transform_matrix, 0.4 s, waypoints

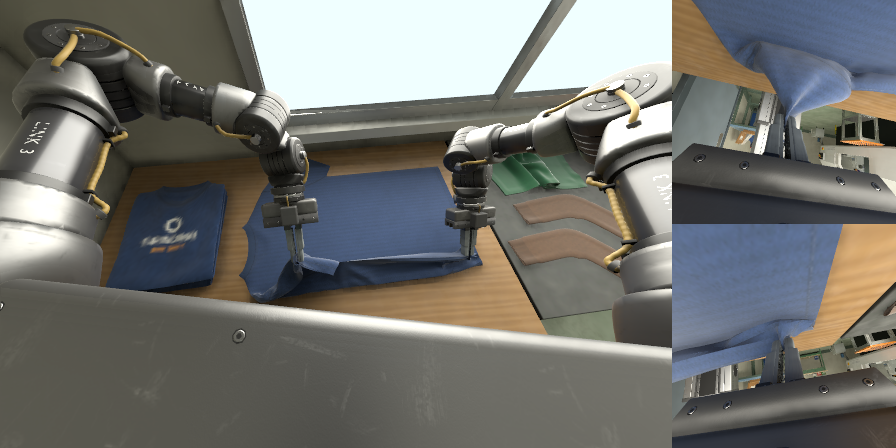R 397 -331 43, -70 -16 -70, 23 -97 0, 5. L 291 110 156, -73 -17 -66, 23 -97 0, 4. Base. Head 6 60. Camera 117 7 619, 49 5 -87, 10 -99 0
right matrix: 0.678 0.227 -0.699 0.397 0.160 -0.974 -0.161 -0.331 -0.717 -0.003 -0.697 0.043; gripper: 0.005
left matrix: 0.640 0.229 -0.733 0.291 0.151 -0.973 -0.173 0.110 -0.753 0.000 -0.658 0.156; gripper: 0.004
base: 0.000 0.000 0.000
head: 0.100 1.051

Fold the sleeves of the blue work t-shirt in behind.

right matrix: 0.680 0.228 -0.697 0.406 0.161 -0.974 -0.161 -0.330 -0.715 -0.002 -0.699 0.032; gripper: 0.006
left matrix: 0.642 0.229 -0.732 0.318 0.152 -0.973 -0.172 0.116 -0.751 -0.001 -0.660 0.128; gripper: 0.006
head: 0.098 1.051
